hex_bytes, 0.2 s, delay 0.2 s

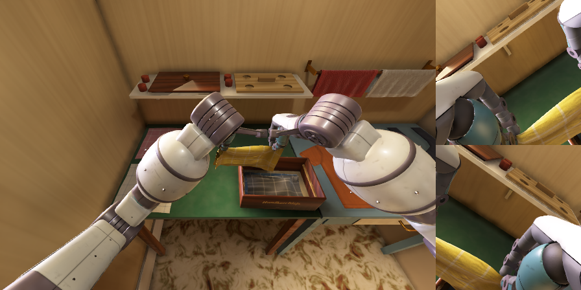R 200 417 404, 0 100 9, 0 -9 100, 0, tips 22 54 150, 30 70 153, 6 67 152. L 23 417 410, -1 100 10, -4 10 -99, 0, tips 22 -49 153, 33 -63 155, 6 -59 154. Base. Head 0 46. Camera 683, 0 72 70, 100 0 0

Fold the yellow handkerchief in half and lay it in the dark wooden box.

6A57AB7FE800800800FFF8008008008008008008008008009538457FD7FB80880AFFF800800800800800800800800800800800800800800
